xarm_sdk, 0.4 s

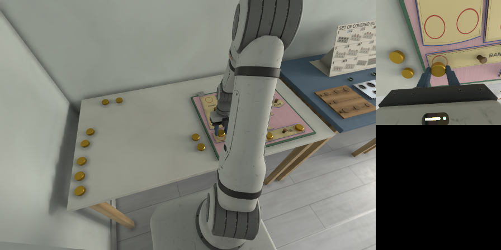R 416 -156 54, -15 1 -99, -6 -100 0, 37. Base. Camera -3 129 718, 60 -17 -78, -28 -96 0
arm.set_servo_cartesian([416.2, -156.3, 54.4, -179.9, 8.5, -3.6])
arm.set_gripper_position(288)
base.move(0.0, 0.0, 0.0)

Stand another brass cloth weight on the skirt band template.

arm.set_servo_cartesian([417.5, -159.5, 44.5, -179.8, 8.4, -3.2])
arm.set_gripper_position(258)
